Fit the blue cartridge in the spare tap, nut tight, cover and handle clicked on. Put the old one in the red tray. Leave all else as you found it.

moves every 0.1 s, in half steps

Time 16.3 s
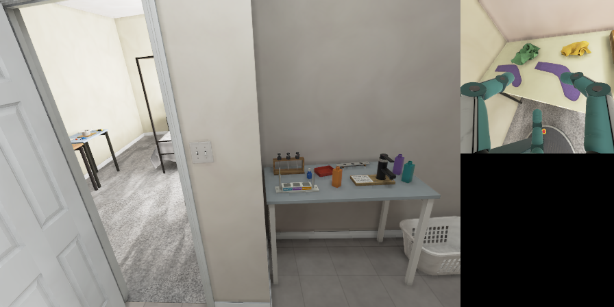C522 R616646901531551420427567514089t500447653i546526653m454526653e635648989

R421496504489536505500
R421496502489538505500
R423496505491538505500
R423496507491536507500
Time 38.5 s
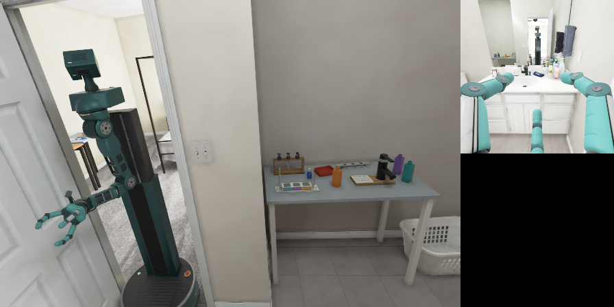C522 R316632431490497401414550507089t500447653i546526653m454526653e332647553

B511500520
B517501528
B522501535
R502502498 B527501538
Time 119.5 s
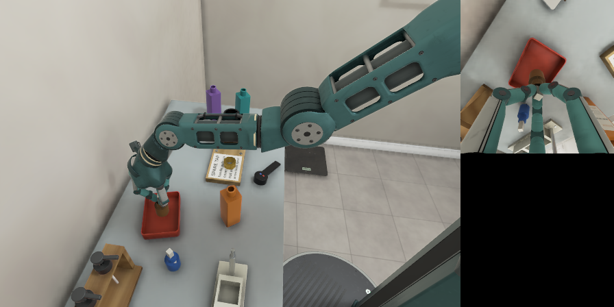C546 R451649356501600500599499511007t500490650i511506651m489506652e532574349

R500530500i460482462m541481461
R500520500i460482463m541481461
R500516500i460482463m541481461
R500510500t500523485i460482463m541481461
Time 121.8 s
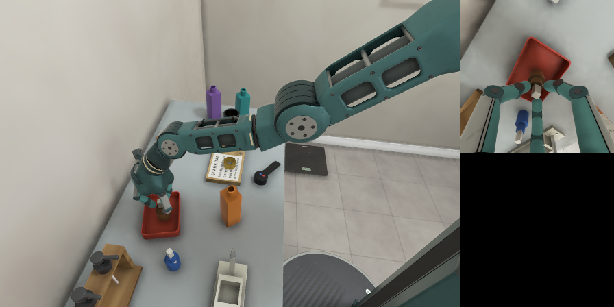C546 R451655356500600500599500511028t500478652i519511652m480511652e529572349

R500466498
R500446498500498500500
R502438492500496500500
R507442478500492500500
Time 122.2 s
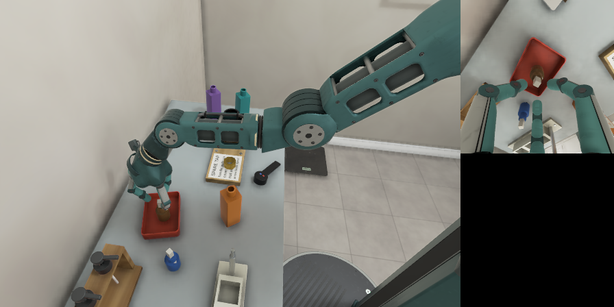C546 R451645355500600500599500512040t500472652i525514653m475514652e533576349

R514454459500484498500
R520470435500476498500
R527484417500470500500
R529490407498466500500
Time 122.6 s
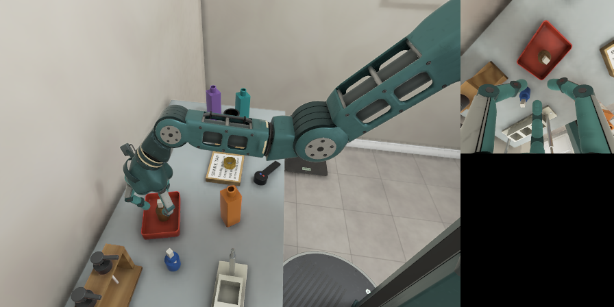C546 R455638342500600500596500528041t500472652i525514653m475514652e538580344

R529492405498464500500
R527498417500468500500
R522510433500476500500
R515528455498484498500
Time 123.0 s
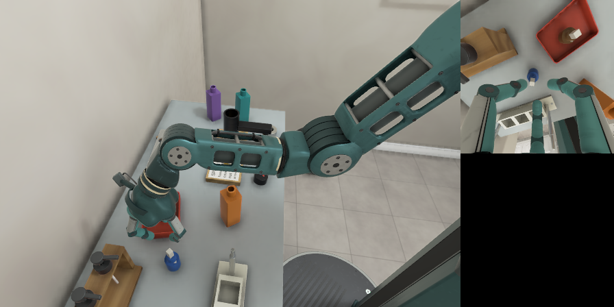C546 R461637325500600501587500549041t500472652i525514653m475514652e542583338

R508542472498490498500
R503542488500494500500
R502534498
R500520502
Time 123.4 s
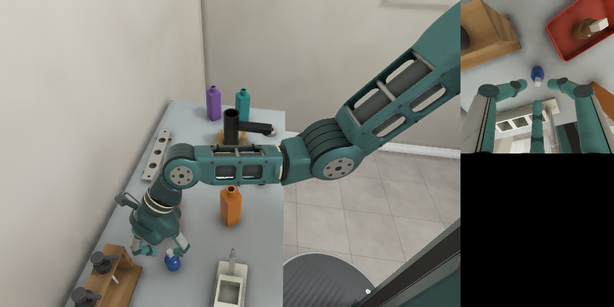C546 R462646321500600500585499553041t500471652i525514653m475514652e542583337

hold
hold
hold
hold
R502516498500506500500
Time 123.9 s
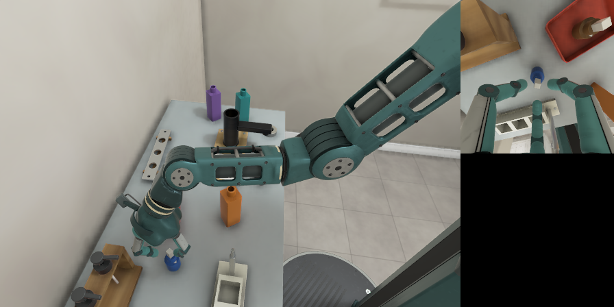C546 R462646321500600500585500553041t500471652i525514653m475514652e542583337

R504532498500512500500
R506542498500510500500
R502546500t500502500i497499500m502499500
R500542498t500507500i493496500m507496500
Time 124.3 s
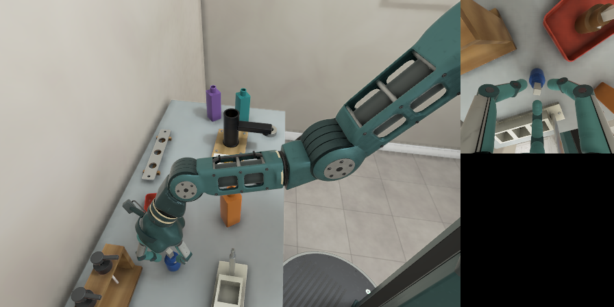C546 R463655321501600500588499548040t500472652i525514653m475514652e542582336

R500532500t500511500i490494500m510494500
R500518500t500511500i489494500m510494500
Rt500502499i495497498m504498498
Rt500511494i483490490m516491491
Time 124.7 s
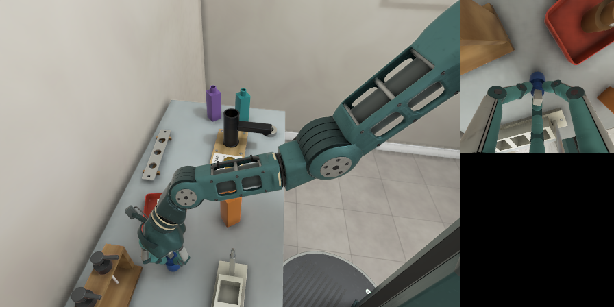C546 R462659321500600500588500548021t500481652i516510653m484509653e540581336

Rt500520488i474485481m525486482
Rt500523487i472484479m526485481
Rt500522488i473484480m525485482
Ri473484481
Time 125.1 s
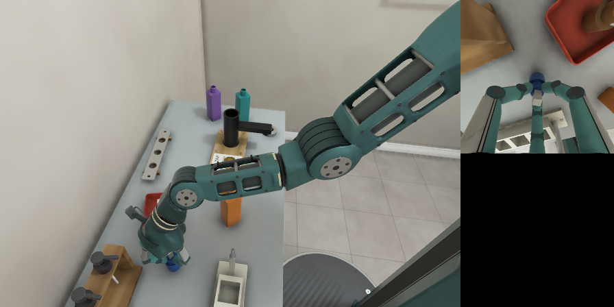C546 R462659321500600500588500548017t500483651i515509651m486508650e540581336

hold
hold
R500480500
R500460500
R500438502
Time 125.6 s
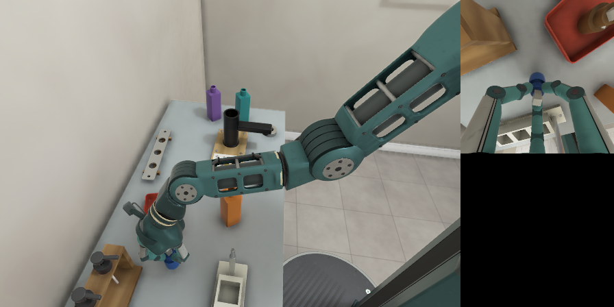C546 R462654321500600500588500548017t500483651i515509651m486508650e542582336

R504422508t500522487i472483479m526484481
R507404518t500525484i468481474m530482477
R512400533500498500500t500528482i465479470m533481473
R517404551500494500500t500529481i464478468m534480471
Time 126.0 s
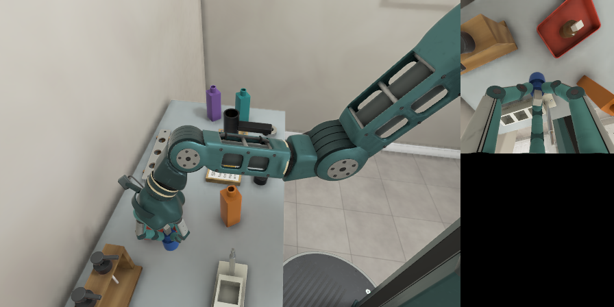C546 R464634326499600500587501549016t500483650i515509651m486508650e545585338

R522416567500492498500i464478468
R527434584500490498500i464478468
R533452598500490498500
R534470604500488498500
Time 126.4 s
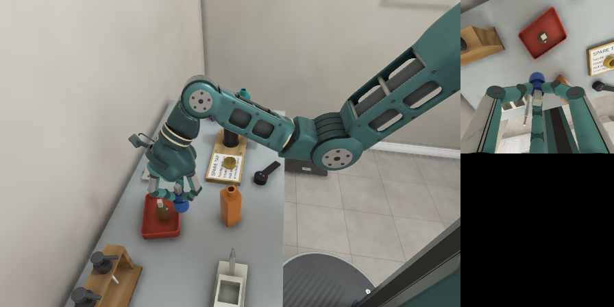C546 R470621344500600500584500555016t500483650i515509651m486508650e547586345

R534480606500488498500
R536488608500488500500
R536490608500488500500
R536492608500488498500i464478468m533480472
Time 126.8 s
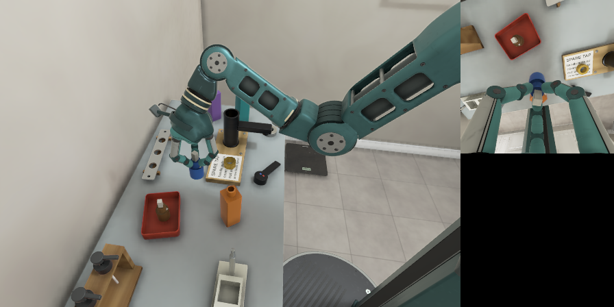C546 R478619366499600500578501562016t500483650i515509651m486508650e549586355

R536492606500488498500i464478468m533480472
R536492606500490498500i464478468m533480472
R536490606502490500500i464478468m533480472
R534490608502488500500i464478468m533480472
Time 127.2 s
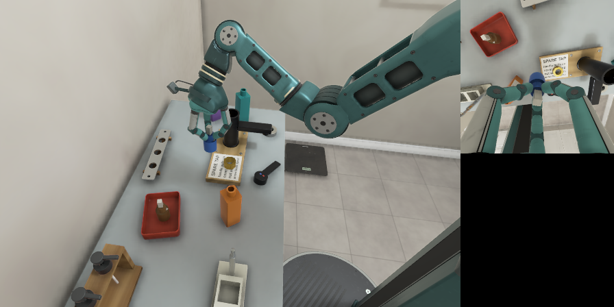C546 R486617389500600500573500568016t500483650i515509651m486508650e550584366

R536490608500488498500i464478468m533480472
R536490606500488498500i464477468m533480472
R536490606500488500500i464477468m533480472
R536492606502490500500i464477468m533480472
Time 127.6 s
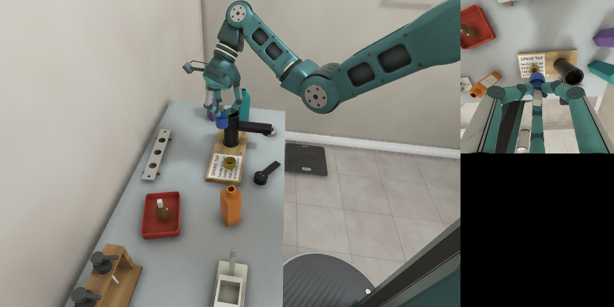C546 R493615412500600499567500574016t500483650i515508651m486508650e550578379

R534492604502490500500i464477468m533480472
R531492592500490498500i464477468m533480472
R526494574500492498500i464477468m533480472
R517506551502494500500i465477468m533480472
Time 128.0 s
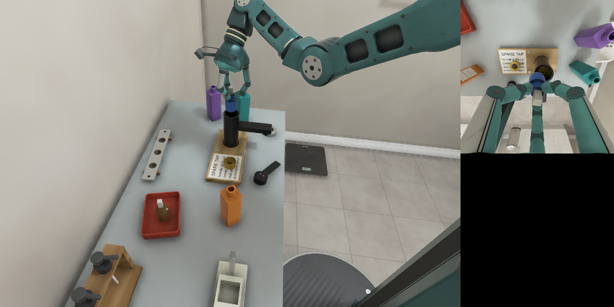C546 R500614430501600499562500578016t500483650i515508651m486508650e550569391

R510520531i465477468m533480472
R505528514i465477468m533480472
R502526504i465477468m533480472
R500516500i465477467m533480472
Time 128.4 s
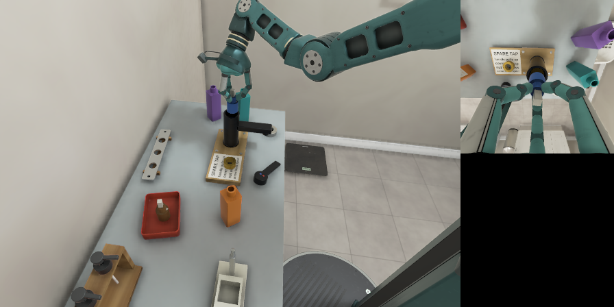C546 R500620433500600500561500579016t500483650i515508651m486508650e551567394

Ri465477467m533480472
Ri465477468m533480473
Ri465477468m533480473
Ri465477468m533480473
Ri465477468m533480473
Ri465477468m533480473
Ri465477468m533480473
R500502500i465477468m533480473
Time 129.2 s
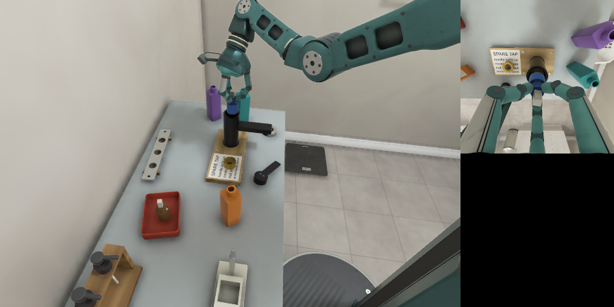C546 R500620433500600500561500579016t500483650i515508651m486508650e551567394

R500508500i465476468m533480473
R498514500498498502500i465476468m533480473
R498518502i465476468m533480473
R500518502i465476468m533480473
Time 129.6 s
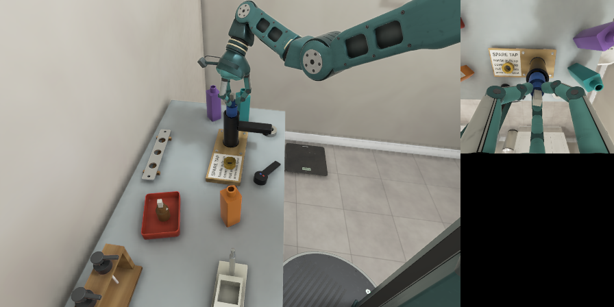C546 R500624433500600499561501580016t500483650i515508651m486508650e550567394

R500518500i465476468m533480473
R500516500i465476468m533480473
R500510500i465476467m533480473
Ri465476467m532480473
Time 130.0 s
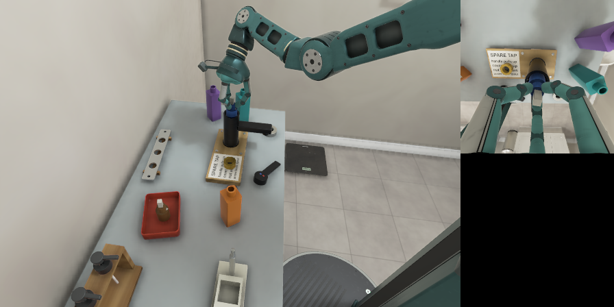C546 R500627433499600499561501580016t500483650i515508651m486508650e550567394

Ri465476467m532480473
Ri465476468m532480473
R500500498i465476467m532480473
R500510498i465476467m532480473
R500518500i465476467m532480473
R502520500i465476467m532480473
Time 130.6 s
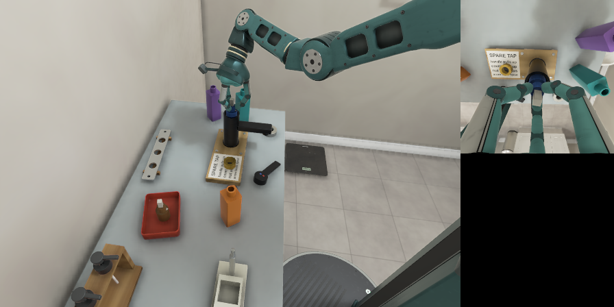C546 R500629433499600499561501580016t500483650i515508651m486508650e550567394

R502518500i465476467m532480473
R500516500i465476467m532480473
R500512500i465476467m532480473
R500506500t501529480i465476467m532480473
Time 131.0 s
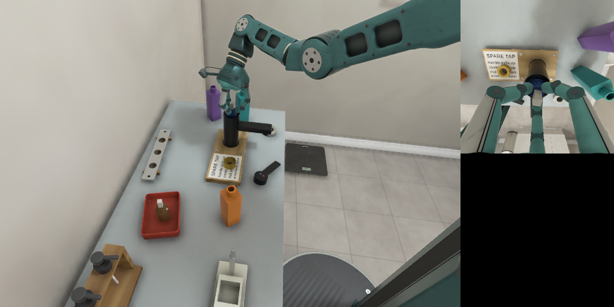C546 R500632433499600499561501579016t500483650i515508651m486508650e550566395

Ri465476467m532480473
Ri465476467m532480473
Ri465476467m532480474
R500502500i465476467m532480474
R500504500i465476467m532480474
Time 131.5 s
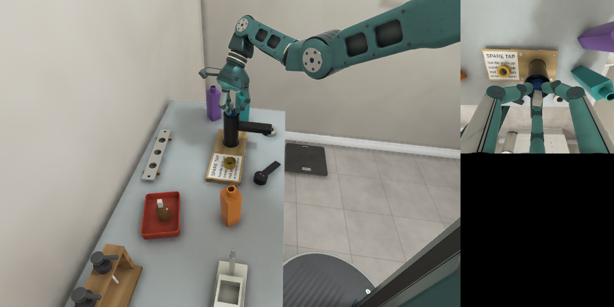C546 R500632433499600499561501580016t500483650i515508651m486508650e550566395

R500506500i465476467m532480474
R500506500500492500500i465476467m532480474
R500506500500486500500t501529481i465476467m532480474
R500510500500488498500i465476467m532480474
